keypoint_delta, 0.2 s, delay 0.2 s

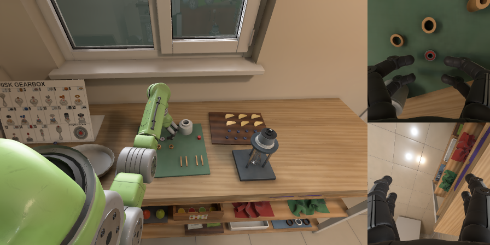R 582 517 107, 0 100 0, -38 0 93, 126, tips 18 -74 147, 18 74 147, -18 74 147, -18 -74 147. L -98 672 564, 1 100 -1, -94 1 35, 46, tips 18 31 131, 18 -31 131, -18 -31 131, -18 31 131. Base. Head 28 46. Camera 702, 0 72 70, 100 0 0

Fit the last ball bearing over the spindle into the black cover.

R500500499501500500501500500 L499507502494499504503500501t500499500i500500500m500500500r500500500 B500500500
